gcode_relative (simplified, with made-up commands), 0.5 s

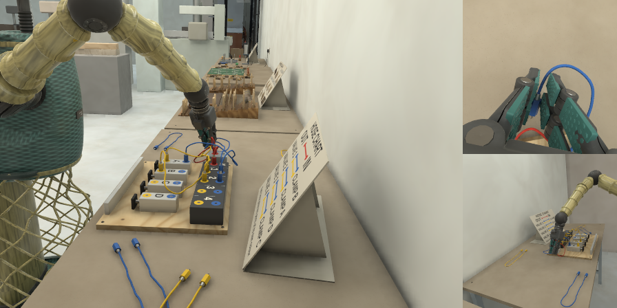R 684 -11 80, 18 43 -89, 92 -39 0, 13. Base. Camera 747 -1374 501, 2 94 -33, 100 -1 3

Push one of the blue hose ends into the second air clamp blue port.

G91 G1 X-50.7 Y-16.2 Z-13.1 A5.5 B-2.3 C34.8 S7.1
